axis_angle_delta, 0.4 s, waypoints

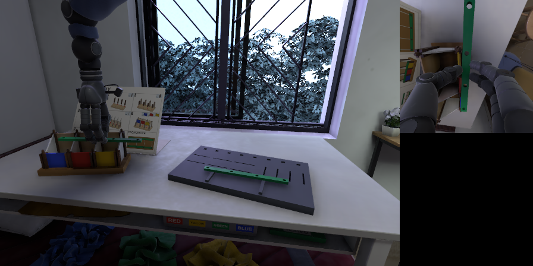R 638 -96 142, 1 -1 -100, -93 -38 0, 14, tips 0 -20 177, 15 17 178, -15 17 178. Base. Camera 147 -626 367, 89 34 -31, 36 -93 1

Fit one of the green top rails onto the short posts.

position: -1.2 7.6 -1.2; rotation: 0.10 0.09 0.99 3.7; gripper: 0.0; thumb: 0.0 0.6 -0.2; index: 0.0 -0.5 -0.2; middle: 0.0 -0.4 -0.2
base: 0.0 0.0 0.0
